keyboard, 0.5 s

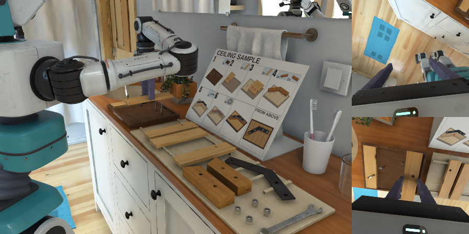R -111 334 1115, 0 100 -1, 50 -1 -87, 49. L -649 216 1182, 0 100 0, 90 0 -43, 128. Base. Camera 439, 0 36 93, 100 1 0

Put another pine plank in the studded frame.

R> a52 f2 w93 x10
